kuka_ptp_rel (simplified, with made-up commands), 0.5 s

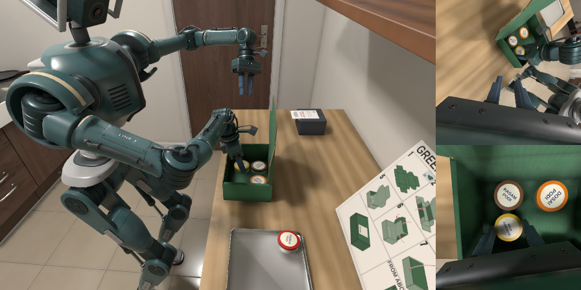R joints 65 4 -90 85 50 -81 69, 452 73 814, 28 6 -96, 24 -97 1, 56. L joints 85 67 -80 99 113 -80 -17, 456 267 1013, 2 -48 -88, -74 -59 31, 26. Torso joints 397. Base. Camera 522 -665 1417, -17 80 -57, 99 16 -6

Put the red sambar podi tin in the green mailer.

R: PTP_REL {A1 0.03, A2 -0.06, A3 0.06, A4 0.04, A5 -0.03, A6 -0.07, A7 0.01}
R: GRIP(71.3)
L: PTP_REL {A1 -0.01, A2 0.03, A3 0.00, A4 0.05, A5 -0.01, A6 0.02, A7 0.01}
